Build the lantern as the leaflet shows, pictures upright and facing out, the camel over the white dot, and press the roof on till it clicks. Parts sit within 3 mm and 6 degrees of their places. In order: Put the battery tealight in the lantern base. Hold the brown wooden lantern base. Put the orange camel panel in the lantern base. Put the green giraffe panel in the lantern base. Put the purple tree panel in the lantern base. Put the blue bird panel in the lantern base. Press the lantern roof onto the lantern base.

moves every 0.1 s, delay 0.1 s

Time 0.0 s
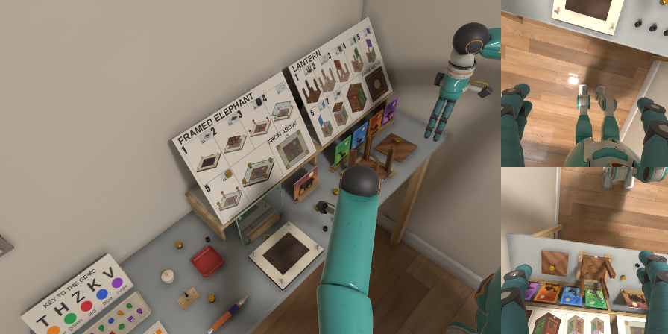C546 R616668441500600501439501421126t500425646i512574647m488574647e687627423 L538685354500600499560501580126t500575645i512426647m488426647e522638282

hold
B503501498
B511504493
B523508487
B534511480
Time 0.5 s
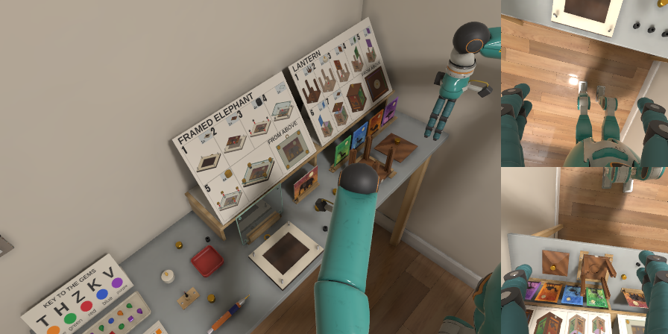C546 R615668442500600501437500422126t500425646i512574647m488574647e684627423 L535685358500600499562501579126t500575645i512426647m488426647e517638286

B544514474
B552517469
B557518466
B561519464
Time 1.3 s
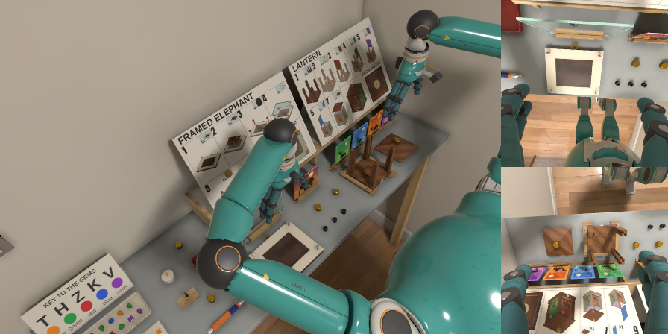C546 R595668467500600501423501436126t500425646i512574647m488574647e660627433 L500686399500600499576501565126t500575645i512426647m488426647e468638332

B547515472
B538512477
B528509483
B517506489
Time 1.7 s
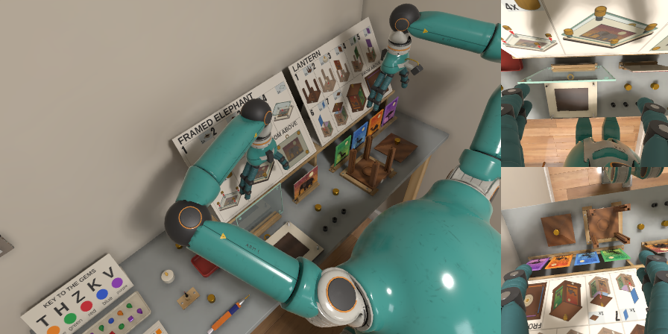C546 R589668476500600500419501441126t500425646i512574647m488574647e653627438 L490686415500600499580501560126t500575645i512426647m488426647e456638348

B507502496
hold
hold
hold
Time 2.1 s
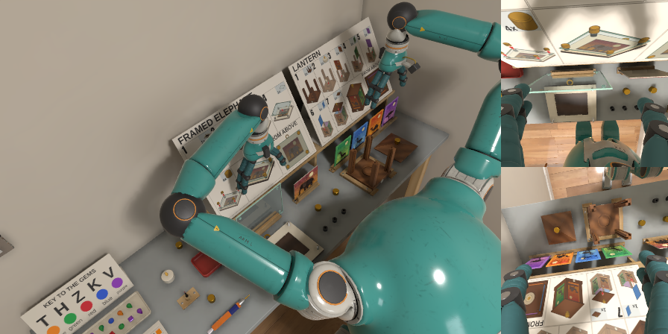C546 R589668477500600501418501442126t500425646i512574647m488574647e651627439 L489685417500600499581501559126t500575645i512426647m488426647e452638353

hold
hold
hold
R501500500500499500500t500501500i500499500m500499500 L499500500t500499500i500501500m500501500
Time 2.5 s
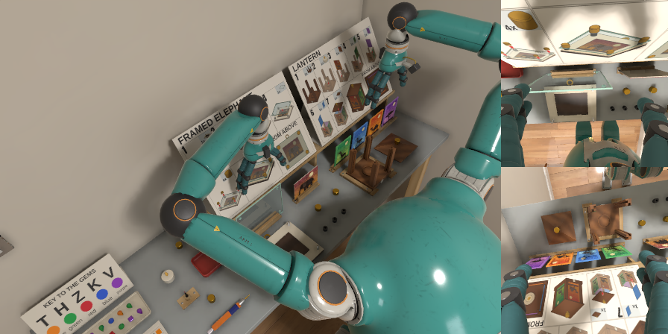C546 R589668477500600501418501442126t500425646i512574647m488574647e651627439 L489686417500600499581501559126t500575645i512426647m488426647e452638353

R503501500500496500500t500509500i500491500m500491500 L494501499t500491500i500509500m500509500
R506502501500492500500t500512500i500488500m500488500 L487502497t500488500i500512500m500512500
R511505502500484500500t500511500i500489500m500489500 L474502495t500489500i500511500m500511500
R517507503500475500500t500508499i500490499m500490499 L462503493t500491500i500511500m500511500
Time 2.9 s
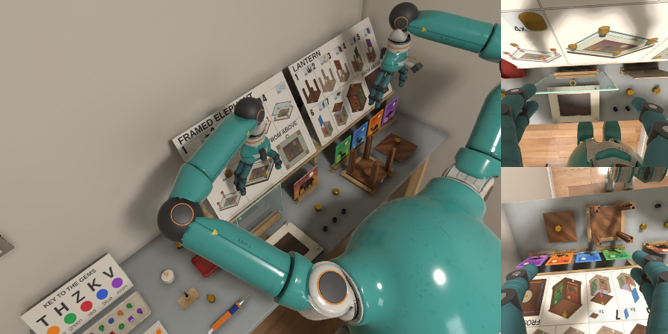C546 R591669479500600501427501432109t500436646i512562647m488562647e653629440 L484686414500600499581501559110t500564646i512437647m488437647e450640349

R522509503500468500500t500507500i500489500m500489500 L450505490500499500500t500493500i500511500m500511500
R525509504500465500500t500506500i500489500m500489500 L441506489t500494500i500511500m500511500e471511462
R526510504500463500500t500506500i500488500m500488500 L437506488t500494500i500511500m500511500e473511459
R527510504500462500500t500507500i500489500m500489500 L436506487t500494500i500511500m500511500e477513460
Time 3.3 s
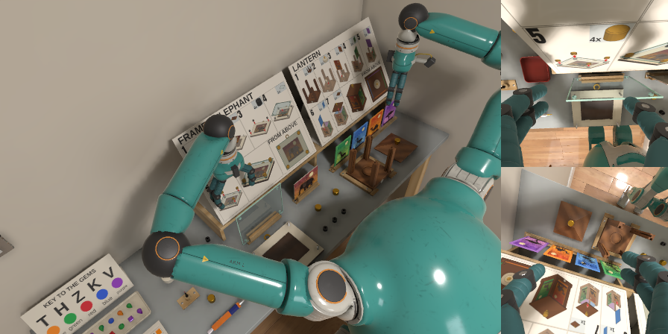C546 R599673483500600500463500407092t500443646i512552647m488552647e658636444 L466688403500600500581500559092t500557646i512448647m488448647e445644335

R526511504501463499500t500507500i500489500m500489500 L436506488500499500500t500493500i500511500m500511500e481513462
R526511504501463499500t500508500i500488500m500488500 L436506488t500492500i500511500m500511500
R526510504500462499500t500509500i500488500m500488500 L436506488t500491500i500511500m500511500
R525510504500465499500t500509500i500488500m500488500 L441507489t500491500i500505500m500505500
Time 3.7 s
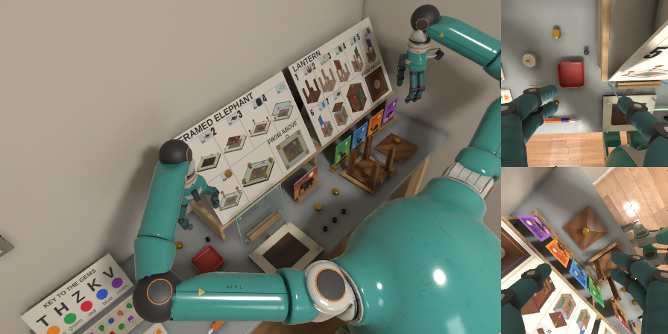C546 R610678489499600500525500403067t500452646i512537647m488537647e665651449 L439691386501600500580499560068t500548646i512462647m488462647e443651313

R516506503500476500500t500509500i500488500m500488500 L460506492t500491500i500505500m500505500
R507503501500488500500t500509500i500488500m500488500 L480505496500499501500t500491500
R504502501500495499500t500512500i500487500m500487500 L489504498t500498499i500504499m500504499
R503502501500496499500t500512500i500494500m500494500e499499497 L491504499t500487498i500512498m500512498
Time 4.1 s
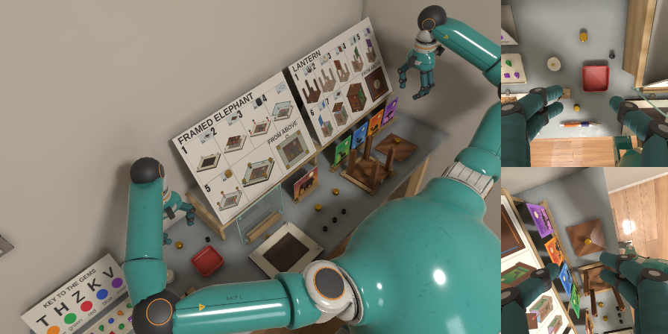C546 R614679492499600500547501412046t500462646i512525647m488525647e666656450 L429693380501600500580500561055t500538646i512466647m488466647e443652309

R503501500500496500500t500512500i500494500m500494500e499498497 L491504499t500498499i500502499m500502499
R503501500500495500500t500513500e500499497 L491504498t500488498i500507499m500507499
R504501501500494500500t500504499i500496499m500496499e500500498 L491504498t500502501i500494501m500494501
R504502501500495500500t500513495i500488496m500488496e501501498 L491505498
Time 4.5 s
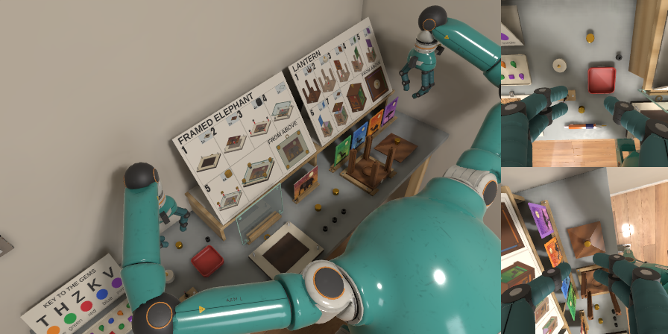C546 R615680492500600500552500415024t500477646i512518647m488518647e667656450 L425695377500600499580500561041t500531644i512473646m488473646e443653307

R503501500500496500500t500503499i500498499m500498499 L490505499
R503501500500496500500t500512497i500493498m500493498 L490504499
R504501500500495500500t500498502i500505502m500505502 L491504498
R504501501500495500500t500501500i500499500m500499500 L490507498
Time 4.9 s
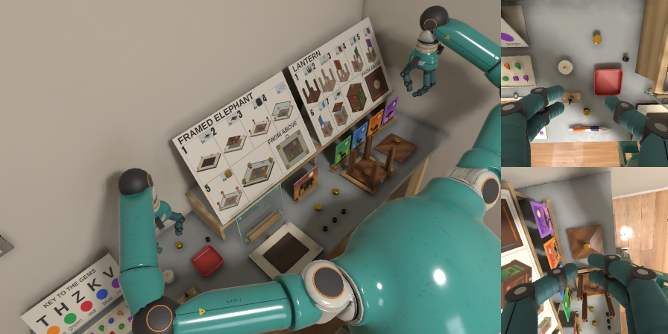C546 R617681493500600500558500419009t500485643i512511645m488511645e667656449 L422697375500600499580500561050t500534646i512467647m488467647e443654306

R504502501500494500500t500497503i500505502m500505502 L484524497
R505502501500492500500t500499501 L478544496501499500500
Rt500499501 L482550497
R501501500500498500500 L492545499
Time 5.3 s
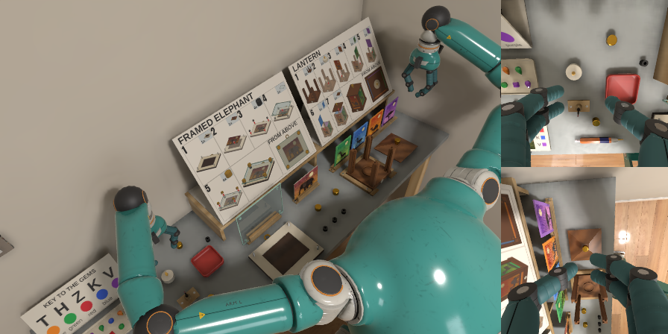C546 R618681494500600500566500425016t500483645i512516647m488516647e668657449 L415713371501600500579500561050t500534646i512467647m488467647e444657302

R501501500i500501500m500501500 L498531500
L500520500
L500509500
L500503500
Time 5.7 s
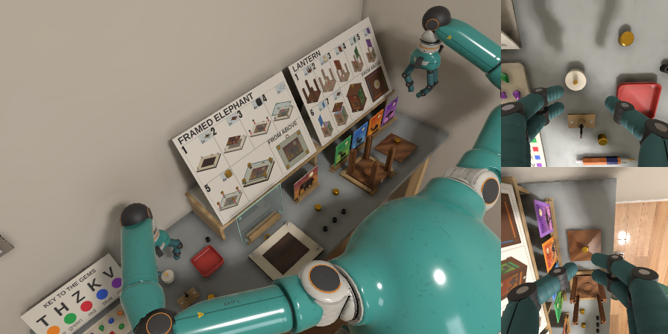C546 R619681494500600500566500425017t500483645i512516647m488516647e668657449 L414722371500600500579500561050t500534646i512467647m488467647e443659302

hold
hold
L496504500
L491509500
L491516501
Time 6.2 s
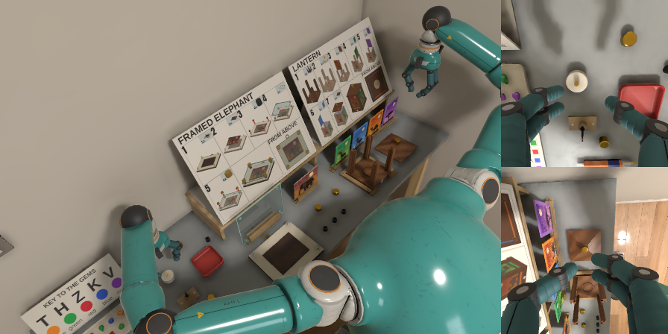C546 R619681494500600500566500425017t500483645i512516647m488516647e668657449 L413724370500600500579500561050t500534646i512467647m488467647e443659302

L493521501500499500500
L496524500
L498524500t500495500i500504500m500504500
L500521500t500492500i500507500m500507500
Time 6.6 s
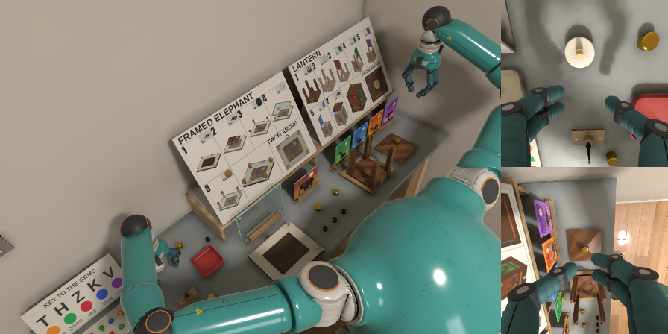C546 R619681494500600500566500425017t500483645i512516647m488516647e668657449 L411733369500600500579500562050t500534646i512467647m488467647e443660303

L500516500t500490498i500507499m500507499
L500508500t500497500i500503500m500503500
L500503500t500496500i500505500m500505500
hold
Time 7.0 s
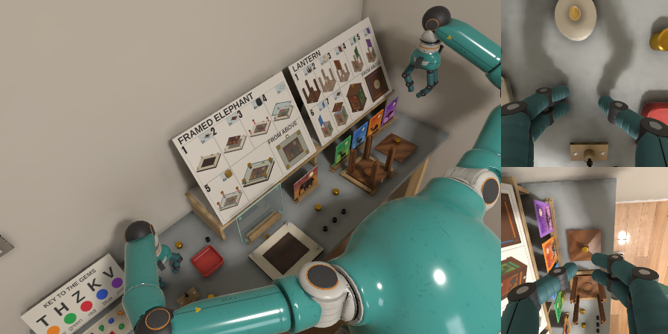C546 R619681494500600500566500425017t500483645i512516647m488516647e668657449 L411739369500600500579500562035t500526645i512474646m488473646e442662304

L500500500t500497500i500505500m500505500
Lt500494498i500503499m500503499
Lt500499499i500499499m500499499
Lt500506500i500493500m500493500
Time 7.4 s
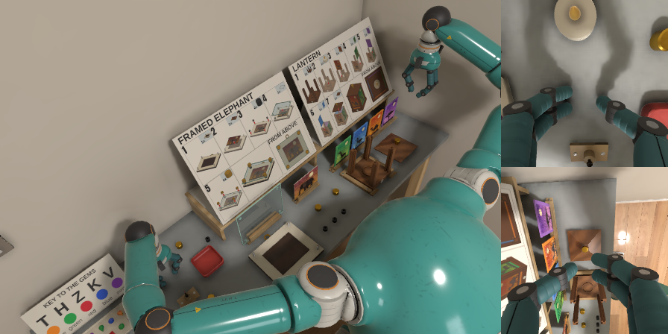C546 R619681494500600500566500425017t500483645i512516647m488516647e668657449 L411739369500600500579500562027t500522645i512478646m488478646e442662304

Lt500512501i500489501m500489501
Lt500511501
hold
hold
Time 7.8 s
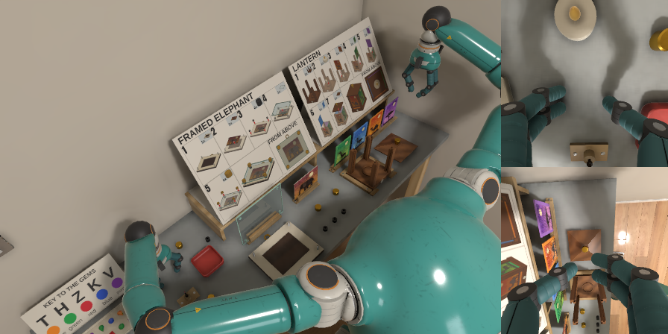C546 R619681494500600500566500425017t500483645i512516647m488516647e668657449 L411739369500600500579500562046t500532645i512469647m488469647e442662304

hold
L500499500t500501500
L500494500
L500488500
L500479500
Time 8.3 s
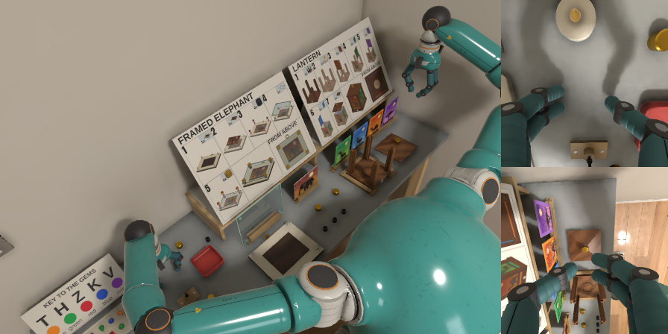C546 R619681494500600500566500425017t500483645i512516647m488516647e668657449 L411737370500600500579500562049t500534645i512467647m488467647e442661303

L500473500
L500476500
L500484499
L500491500
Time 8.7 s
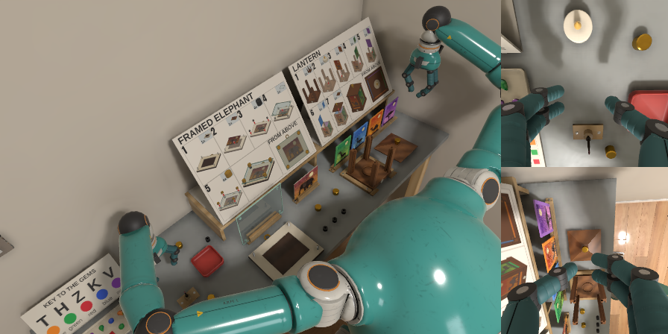C546 R619681494500600500566500425017t500483645i512516647m488516647e668657449 L411726369500600500579500562049t500534645i512467647m488467647e443660302

hold
hold
hold
L499500502500504500500
L498500505500510500500
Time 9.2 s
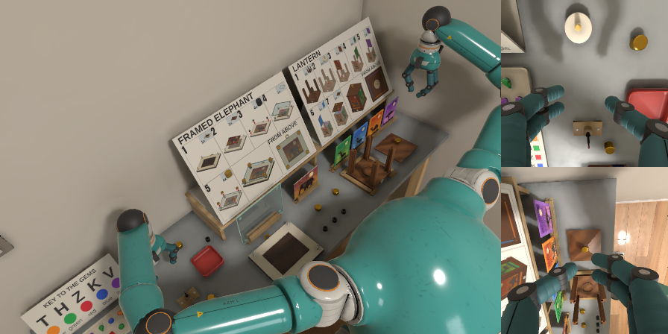C546 R619681494500600500566500425017t500483645i512516647m488516647e668657449 L411726370500600500579500561049t500534645i512467647m488467647e443660302

L495500509500518500500
L493500513500527501500
L492499517500535501500
L491499520500539501500e503500521
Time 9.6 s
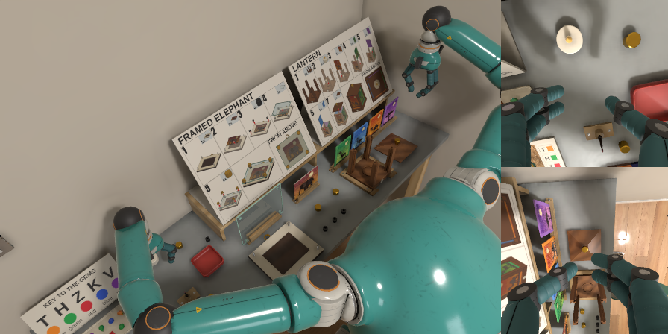C546 R619681494500600500566500425017t500483645i512516647m488516647e668657449 L407726373500600500594500533049t500534645i512467647m488467647e441661308

L490499521500541500500
L490498520501541500500
L491499517501537501500
L492500515500531501500
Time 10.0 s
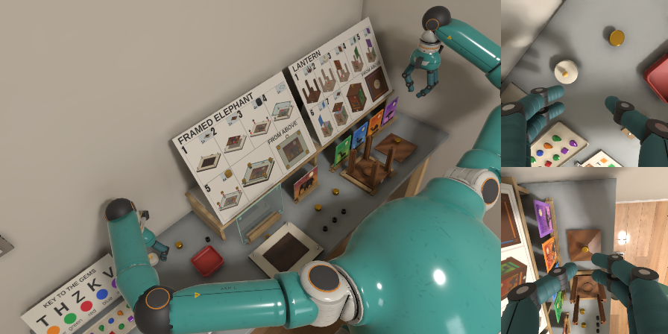C546 R619681494500600500566500425017t500483645i512516647m488516647e668657449 L400725379501600500597500474049t500534645i512467647m488467647e439662317

L494500511500522501500
L497500507500514500500
L499499503500506500500
hold
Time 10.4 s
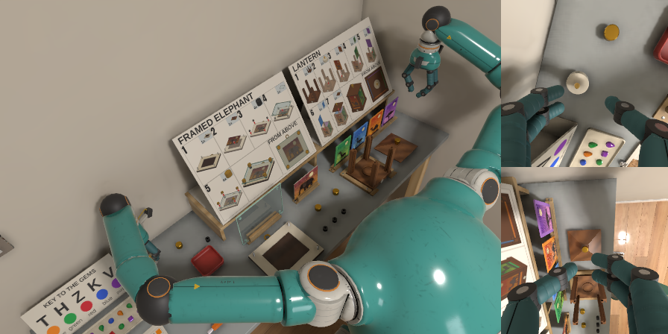C546 R619681494500600500566500425017t500483645i512516647m488516647e668657449 L396725382500600500586500449049t500534645i512467647m488467647e439663321

hold
hold
L499504501
L498509503
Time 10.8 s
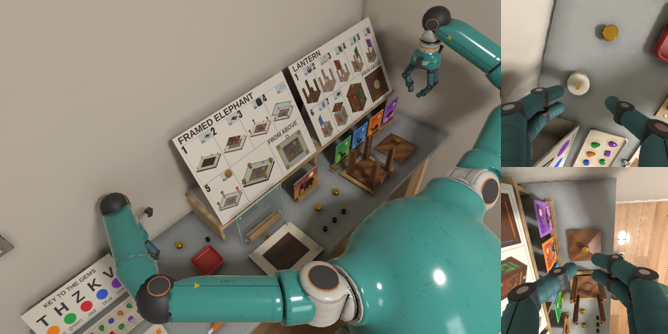C546 R619681494500600500566500425017t500483645i512516647m488516647e668657449 L396725383500600500585500447049t500534645i512467647m488467647e438663321

L498515505
L498520506
L499522504
L499521501t500496500i500504500m500504500
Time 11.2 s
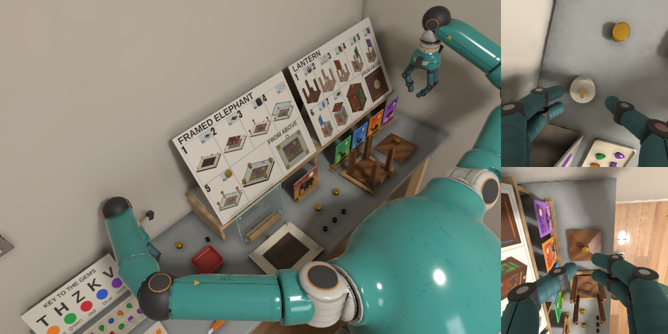C546 R619681494500600500566500425017t500483645i512516647m488516647e668657449 L395733384500600500585499447049t500534645i512467647m488467647e438666324

L499516500t500492500i500507500m500507500
L500512500t500491499i500507499m500507499
Lt500498500i500503500m500503500
L500502500t500495500i500505500m500505500
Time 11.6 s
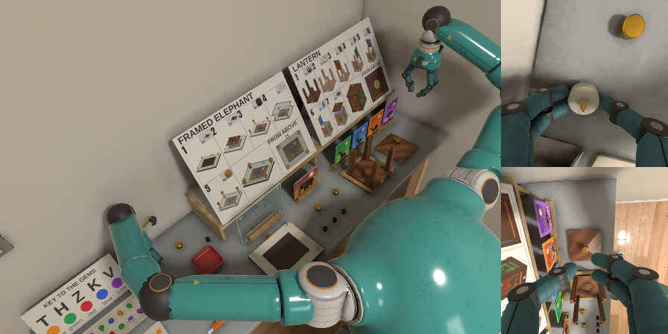C546 R619681494500600500566500425017t500483645i512516647m488516647e668657449 L395739384500600500585500447036t500526645i512474646m488473646e437668324

Lt500496499i500503499m500503499
L500500500t500482494i500514496m500514496
Lt500497499i500503499m500503499 E498499
Lt500486495i500513496m500511497 E482494
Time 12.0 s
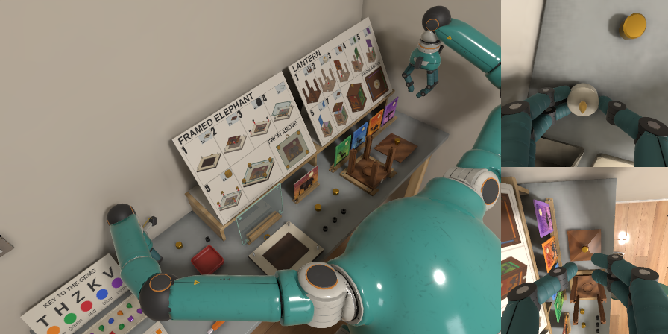C546 R619681494500600500566500425017t500483645i512516647m488516647e668657449 L395739384500600500585500447029t500523644i512476646m488477646e437668324

Lt500475489i500522492m500520493 E456486
Lt500469485i500526490m500524491 E433478
E427476
Li500526490m500523491 E444481
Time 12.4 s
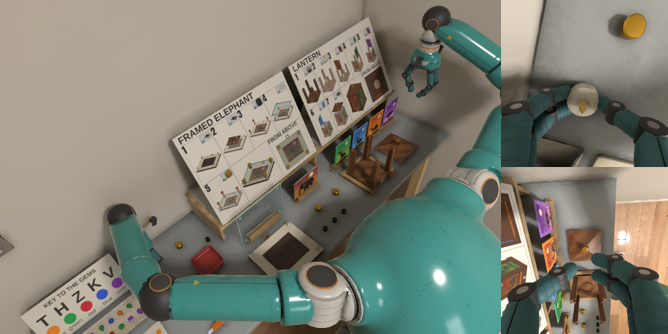C546 R619681494500600500566500425017t500483645i512516647m488516647e668657449 L395739384500600500585500447027t500522644i512477646m488479645e437668324

hold
hold
hold
hold
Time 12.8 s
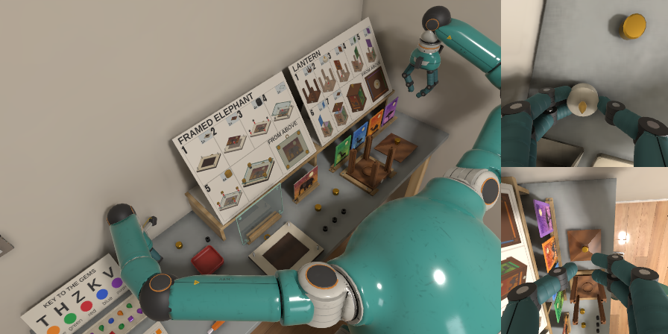C546 R619681494500600500566500425017t500483645i512516647m488516647e668657449 L395739384500600500585500447027t500522644i512477646m488479645e437668324

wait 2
L500494500
L501487500t500475489i500522492m500519493
L504477497t500481493i500517495m500515495e503488492
L510468493500501500500t500484495i500515496m500513497
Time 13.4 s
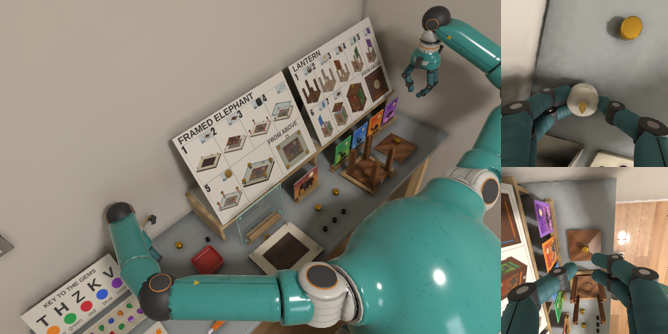C546 R619681494500600500566500425017t500483645i512516647m488516647e668657449 L395735384500600500585500447027t500522644i512477646m488479645e438666323

L522461488m500512497
L535458484500502500500t500484495i500514496
L544458482500502500500m500511496
L549460482500502500500t500486495i500512497m500510497
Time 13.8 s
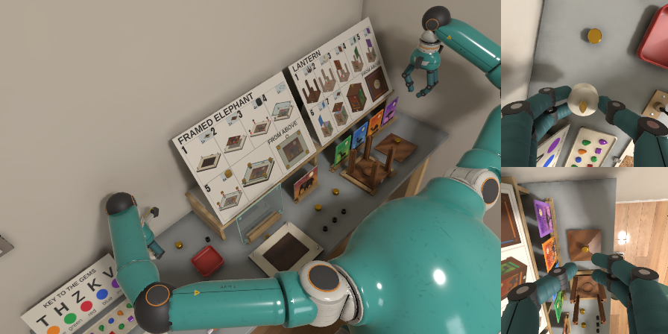C546 R619681494500600500566500425017t500483645i512516647m488516647e668657449 L404720380500600500584500446028t500523645i512477646m488478646e440660314

L553463484499503499500t500487496i500511497m500509497
L557467487499503499500t500488496
L559472491499502499500i500510497m500508497
L562476493500502499500t500489496
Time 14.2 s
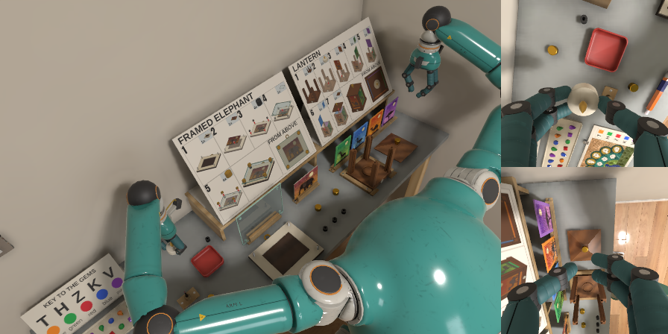C546 R619681494500600500566500425017t500483645i512516647m488516647e668657449 L430703374499600500582501443028t500523645i512476646m488478646e445655300

L565481497500503499500m500508498
L565486500
L566489506499502498500t500488496i500511497e497491519
L566491511499503498500t500487496m500509497e496487531
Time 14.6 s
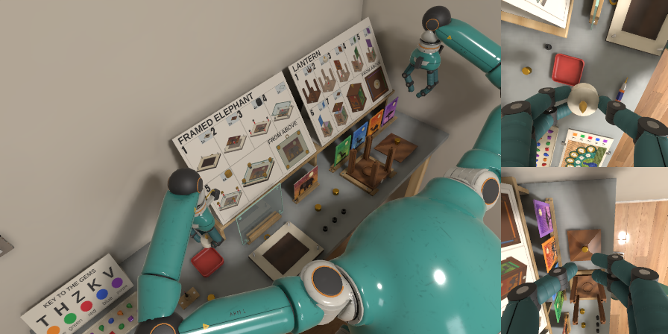C546 R619681494500600500566500425017t500483645i512516647m488516647e668657449 L457695374499600501580501440029t500523645i512476646m488478646e445653303

L565493517499503499500e496484543
L564495523500503499500t500488496e498482553
L561498530e502482562
L559501534500502498500e509483568
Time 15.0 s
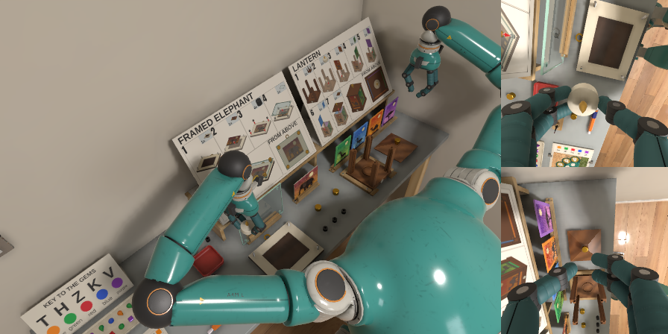C546 R619681494500600500566500425017t500483645i512516647m488516647e668657449 L484692382499600500577501437028t500523645i512477646m488478646e444645324

L558502537500503499500e516484571
L557502537500503499500e523485569
L556502538500502499500e529487566
L556502538500502499500e535490562
